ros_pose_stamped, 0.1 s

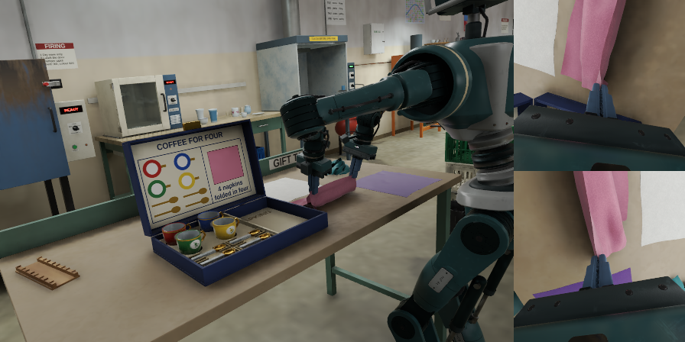R 411 12 75, 22 14 -96, 97 -2 22, 2. L 414 232 75, 21 -15 -97, -98 1 -21, 2. Base. Camera -376 1125 449, 75 -62 -24, -66 -75 -10
right_pose: {position: {x: 0.4110, y: 0.0118, z: 0.0751}, orientation: {x: 0.700, y: 0.701, z: 0.131, w: 0.028}}
right_gripper: {position: 0.0020}
left_pose: {position: {x: 0.4137, y: 0.2319, z: 0.0747}, orientation: {x: -0.692, y: 0.710, z: -0.128, w: 0.023}}
left_gripper: {position: 0.0021}
base: {forward: 0.0000, left: 0.0000, turn_left: 0.000}

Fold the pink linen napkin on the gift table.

right_pose: {position: {x: 0.3967, y: 0.0110, z: 0.0650}, orientation: {x: 0.699, y: 0.701, z: 0.136, w: 0.035}}
right_gripper: {position: 0.0000}
left_pose: {position: {x: 0.3985, y: 0.2330, z: 0.0647}, orientation: {x: -0.690, y: 0.710, z: -0.135, w: 0.035}}
left_gripper: {position: 0.0017}
base: {forward: 0.0000, left: 0.0002, turn_left: 0.000}
